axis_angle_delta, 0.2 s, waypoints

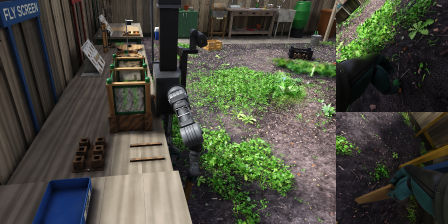R 118 -381 391, -22 27 -94, -3 -96 -27, 5, tips 15 37 124, 24 57 125, 6 57 124, -10 43 56. L 100 197 76, -16 0 -99, -99 -1 16, 42, tips 15 -19 124, 24 -75 125, 6 -76 125, -10 -40 67. Base. Camera -177 -1502 1481, 11 88 -47, 99 -11 2

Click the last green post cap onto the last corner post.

right position: 0.0 -0.1 0.0; gripper: 0.0; thumb: 0.9 4.5 -2.8; index: -0.6 -2.4 -1.2; middle: -0.1 -2.1 -1.2; ring: 0.0 0.0 0.0
left position: -0.1 0.7 -1.9; gripper: 3.6; thumb: 0.0 -0.7 -0.1; index: 0.0 0.3 0.0; middle: 0.0 0.4 -0.1; ring: 0.0 0.0 -0.1
base: 0.0 0.0 0.0
